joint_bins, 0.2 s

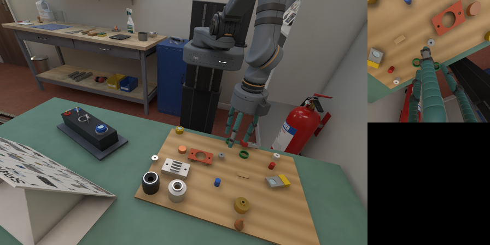R joints -33 10 41 120 -6 22 6, 490 213 96, 0 0 -100, 21 -98 0, 68. Torso joints 889. Base. Camera 1008 124 507, -78 -16 -60, -26 96 8

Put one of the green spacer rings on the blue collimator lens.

116 124 145 116 130 122 145 136 128 128 128 128
